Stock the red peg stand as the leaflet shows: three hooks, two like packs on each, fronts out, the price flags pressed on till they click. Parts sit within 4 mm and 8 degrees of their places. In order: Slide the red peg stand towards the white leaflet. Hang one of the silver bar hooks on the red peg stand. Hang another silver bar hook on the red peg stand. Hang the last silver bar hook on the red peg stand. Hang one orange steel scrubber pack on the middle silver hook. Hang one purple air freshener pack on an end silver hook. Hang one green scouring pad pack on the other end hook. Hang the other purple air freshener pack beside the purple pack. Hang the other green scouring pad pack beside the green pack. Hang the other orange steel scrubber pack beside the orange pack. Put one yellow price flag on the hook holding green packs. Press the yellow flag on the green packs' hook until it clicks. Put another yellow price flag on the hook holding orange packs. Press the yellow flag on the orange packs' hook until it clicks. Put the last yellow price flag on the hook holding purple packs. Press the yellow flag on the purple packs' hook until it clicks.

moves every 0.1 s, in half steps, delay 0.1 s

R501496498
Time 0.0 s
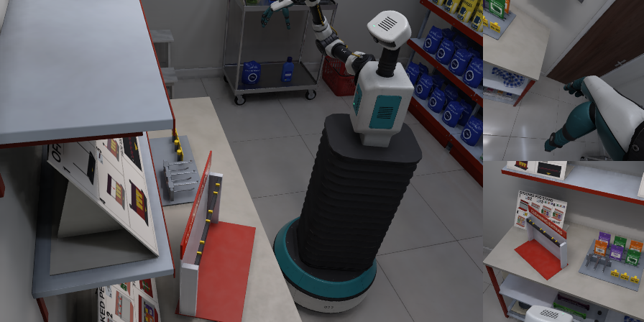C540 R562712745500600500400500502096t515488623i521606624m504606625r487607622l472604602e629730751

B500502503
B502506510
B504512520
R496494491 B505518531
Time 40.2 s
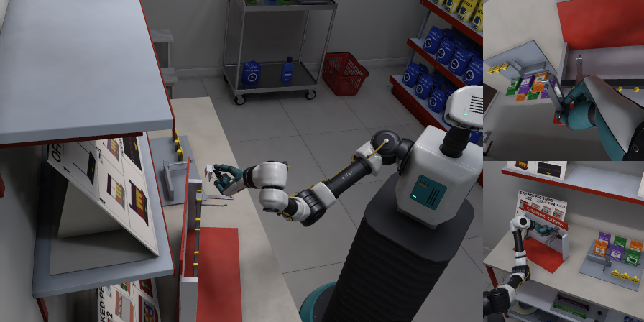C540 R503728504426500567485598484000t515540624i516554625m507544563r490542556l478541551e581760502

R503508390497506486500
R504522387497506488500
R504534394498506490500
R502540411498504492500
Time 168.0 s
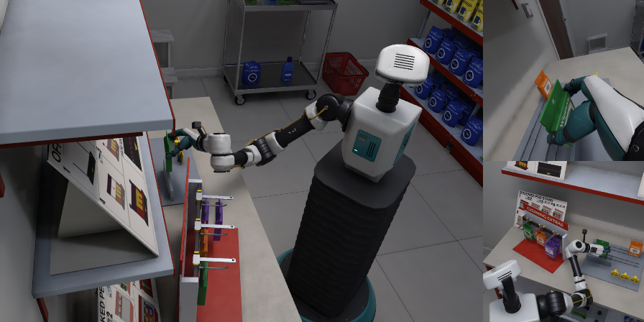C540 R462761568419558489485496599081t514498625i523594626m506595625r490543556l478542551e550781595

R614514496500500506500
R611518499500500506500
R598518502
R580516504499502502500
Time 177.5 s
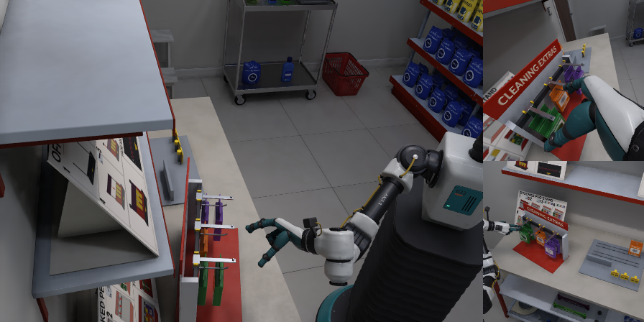C540 R533731439421558480476501597096t516487623i524605624m507607625r490540566l479539560e610760468

R511432510499486502500
R508452508499490502500
R508468506500494502500
hold
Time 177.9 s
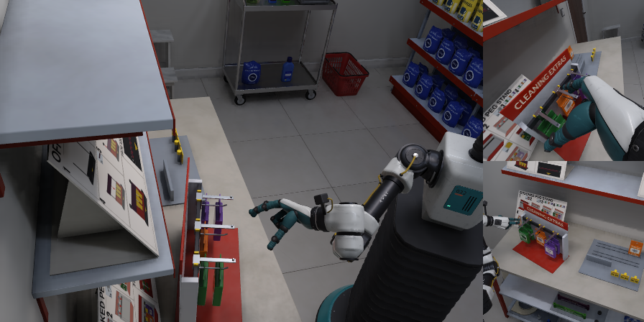C540 R535718440423558472466501594096t516487623i524605624m507607625r490540566l479539560e608755467

hold
hold
R502496501
B500497498
B499492494
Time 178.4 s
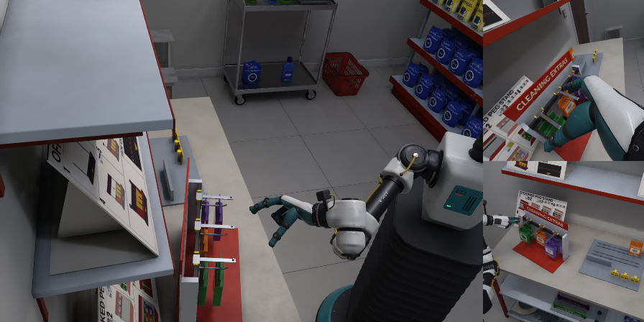C540 R535716441423557471465500594096t516487623i524605624m507607625r490540566l479539560e608754466

B498485489
B497479483
B496474479
B495468475
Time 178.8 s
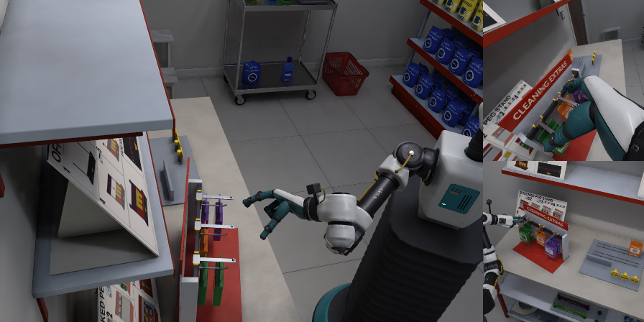C540 R528716448422557473468500595096t516487623i524605624m507607625r490540566l479539560e601754472

B494463471
B493459467
B493456464
B492452462
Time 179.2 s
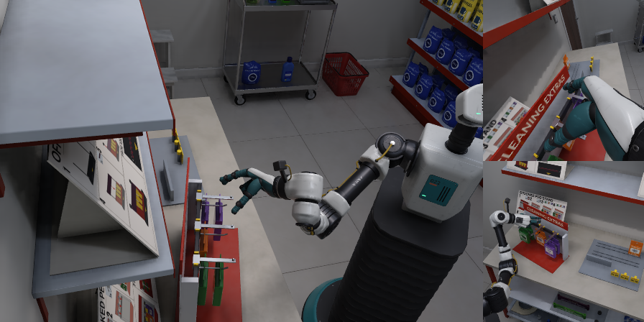C540 R510716470421557479475500597096t516487623i524605624m507607625r490540566l479539560e586754488

B492449460
B491448459
B491447458
B491446457
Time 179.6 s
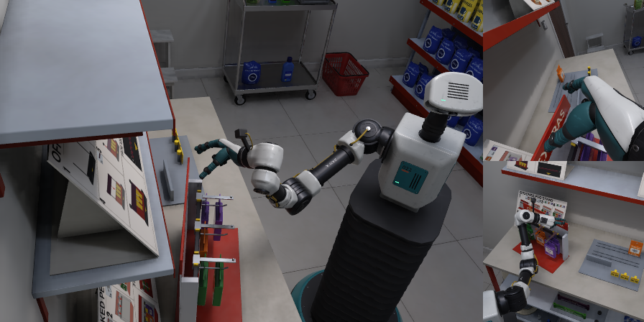C540 R491716498419557487485501599096t516487623i524605624m507607625r490540566l479539560e566754512

B491446457
B491447458
B491449460
B492452461
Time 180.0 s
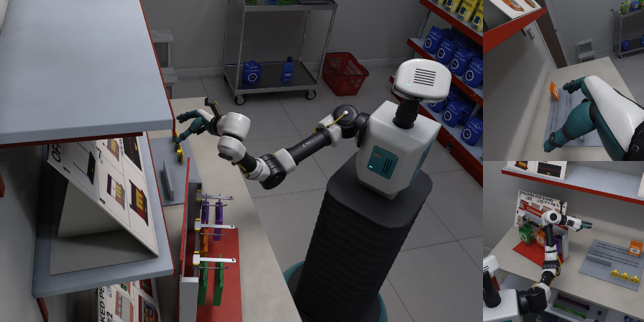C540 R470716541418557498499501600096t516487623i524605624m507607625r490540566l479539560e547754540

B493455464
B493459467
B494464471
B495468474
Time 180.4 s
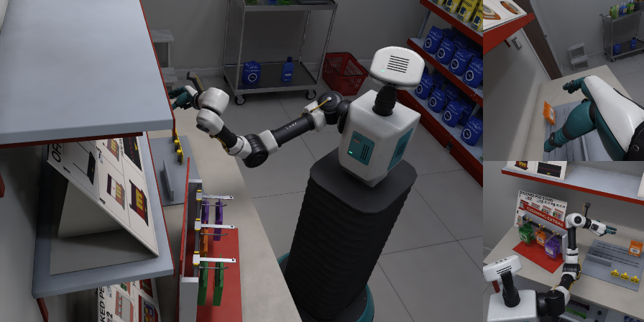C540 R457716575418557507509501600096t516487623i524605624m507607625r490540566l479539560e534754566

B496472478
B497478483
B498485488
B499491493
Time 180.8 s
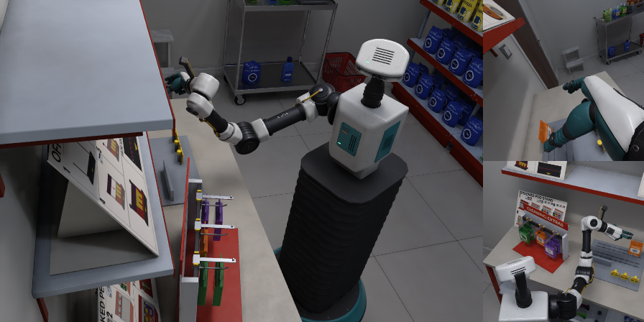C540 R451716597419557512516501599096t516487623i524605624m507607625r490540566l479539560e528754582

hold
hold
hold
hold
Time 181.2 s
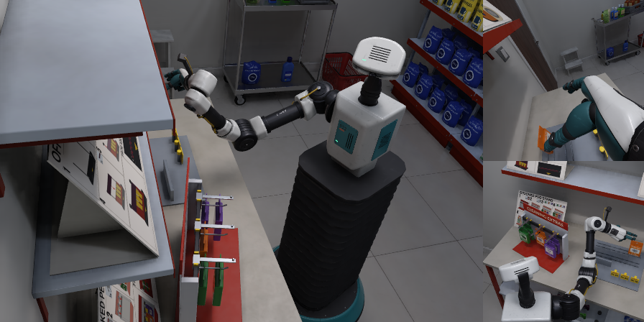C540 R451716600419557514517500599096t516487623i524605624m507607625r490540566l479539560e527754585

hold
R489518505500496500500
R474542504500492500500
R458568506500488500500
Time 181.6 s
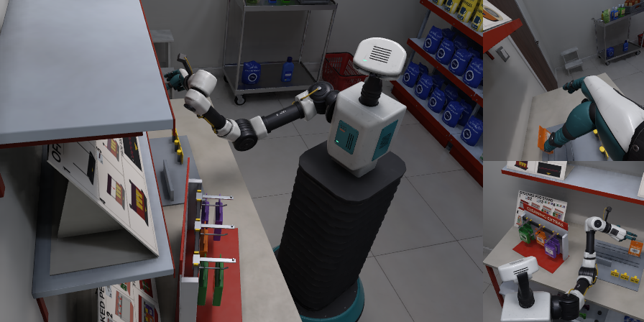C540 R450716601419557513517501599096t516487623i524605624m507607625r490540566l479539560e527755587

R449582511500486500500
R443592512501484498500
R442594515501482498500
R444594514500482500500
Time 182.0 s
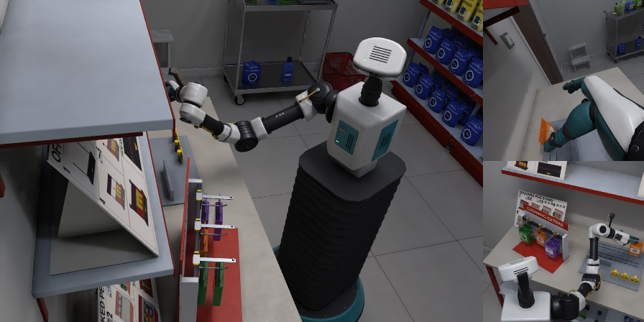C540 R440733603419558506507500600096t516487623i524605624m507607625r490540566l479539560e529762595

R446594514500482500500
R448596513500482500500
R448594515500482500500
R449594517500482500500
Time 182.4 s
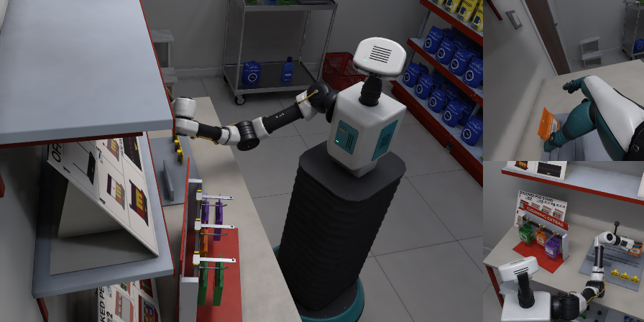C540 R428753605419559496495500600096t516487623i524605624m507607625r490540566l479539560e532768604

R451590517500482500500
R458580515500484500500
R466564513500486500500
R476546510500490500500
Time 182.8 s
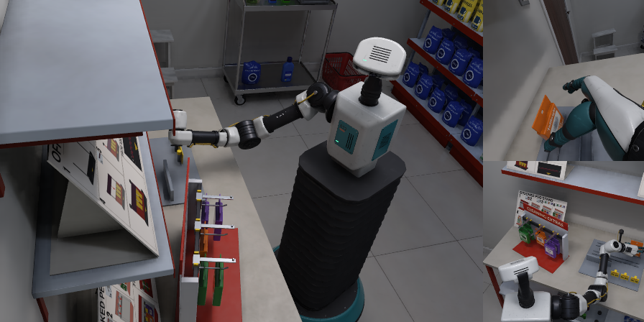C540 R418771608420559487483500599096t516487623i524605624m507607625r490540566l479539560e533770609

R485530506500492500500
R494514501
hold
hold
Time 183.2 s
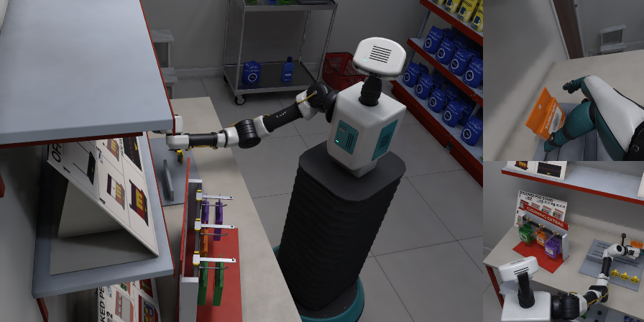C540 R413779609421559482478500598096t516487623i524605624m507607625r490540566l479539560e533770610

R504494499
hold
R495498497
R482506492
R470512489
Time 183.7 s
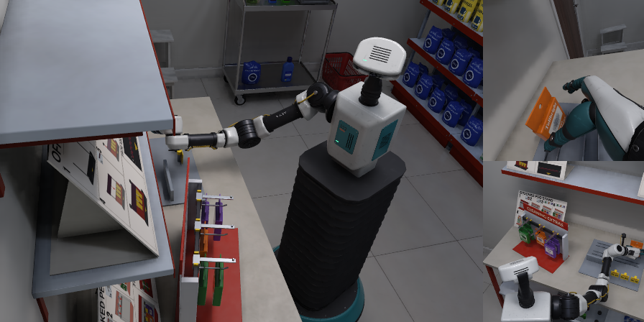C540 R412780609421559482478500597096t516487623i524605624m507607625r490540566l479539560e533770610

R466516490
R471514491500500502500
R477510491
R488504495
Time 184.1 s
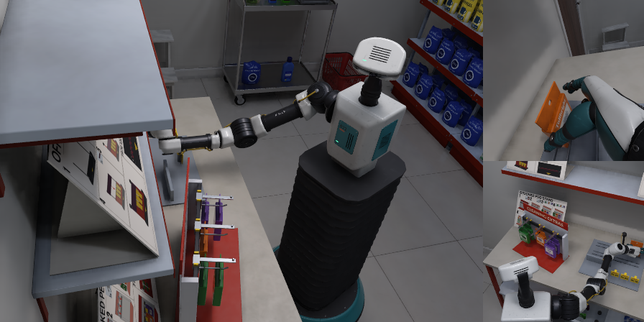C540 R406784607421559482478500597096t516487623i524605624m507607625r490540566l479539560e529764603

hold
hold
R504496501
hold
hold
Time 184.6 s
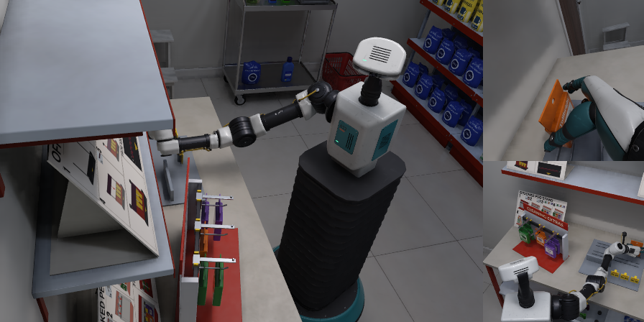C540 R404784606421559482478500597096t516487623i524605624m507607625r490540566l479539560e527761600

R504494499
hold
Rt499514502i500488501m499488500
hold
Ri500491500m500488500
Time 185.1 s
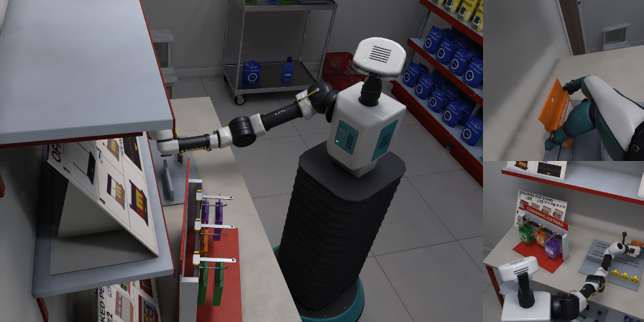C540 R404785606421559482478500597091t515493624i524598626m506600625r490540566l479539560e527761600

Rt501499501i500502500m500501500
Rt501504502i500498501m500499500r500501498l500501499
Rt501509503i499495502m500497501r500500497l500500497
Rt500510501m500495500r500500497l501500497
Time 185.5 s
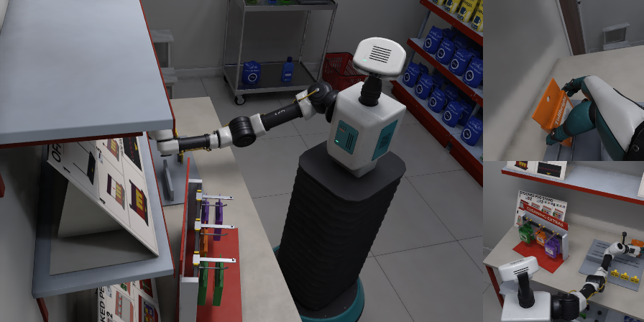C540 R404785606421559482478500597086t515496625i524597626m506597625r490540566l479539560e527761600

Rt500509501i500494501m500495500r500500497l501500497
R504486499r500500497l501501497
R504472499i500494500m500495500r500500497
R506448500t501509501r500500497l500500498
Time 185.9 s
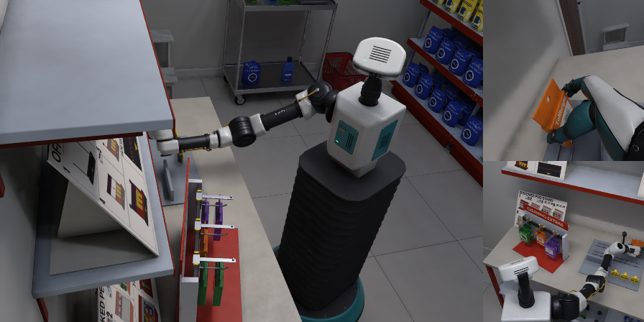C540 R404784606421559482478500597082t515499626i524595626m506595626r490540561l479540555e527761600

R511424503r500501497l500500498
R531416498500504500500
R559426489500508500500t500510501i499494501m500494500r500501498l500501498
R589450477502512500500
